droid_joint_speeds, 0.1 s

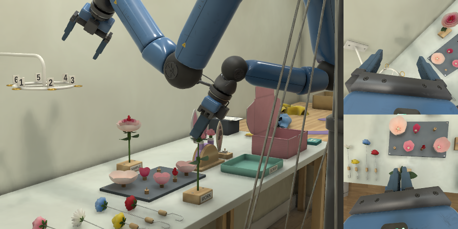R joints -48 -21 122 -18 -77 -142, 339 -29 987, 49 9 -87, 17 -98 0, 11. L joints -9 24 114 2 -95 128, 648 118 1246, 68 -14 -72, -67 -52 -53, 94. Torso joints 845. Base. Camera -385 1310 1296, 51 -84 -16, -86 -52 0

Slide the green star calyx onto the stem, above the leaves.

[0.00, -0.01, -0.03, 0.00, 0.03, 0.01, 0.89, 0.00, 0.00, 0.00, 0.00, 0.00, 0.00, 0.00, 0.000, 0.000, 0.000, 0.00]
